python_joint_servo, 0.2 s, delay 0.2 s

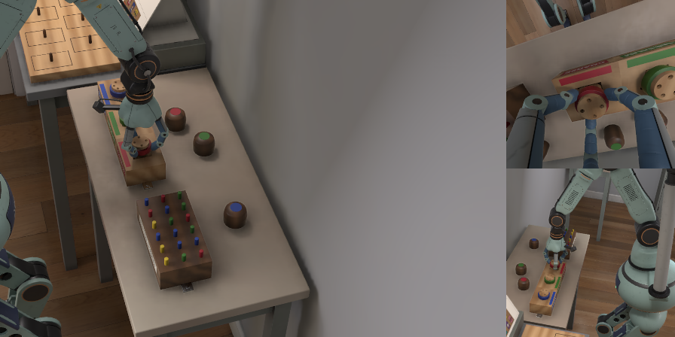R joints -6 22 124 -2 26 -36, 373 42 75, -1 0 -100, 72 69 -1, 41, tips 0 -27 145, 26 15 146, -24 14 146. Torso joints 271. Base. Camera 84 -1274 1427, 28 63 -72, 94 -33 7
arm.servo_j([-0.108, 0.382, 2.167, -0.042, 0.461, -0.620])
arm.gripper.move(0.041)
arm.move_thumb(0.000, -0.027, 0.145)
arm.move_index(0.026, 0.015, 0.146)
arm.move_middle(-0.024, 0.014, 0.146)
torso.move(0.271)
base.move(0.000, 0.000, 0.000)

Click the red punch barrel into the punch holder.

arm.servo_j([-0.108, 0.417, 2.165, -0.046, 0.430, -0.617])
arm.gripper.move(0.026)
arm.move_thumb(0.000, 0.004, 0.129)
arm.move_index(-0.014, -0.008, 0.117)
arm.move_middle(0.016, -0.009, 0.116)
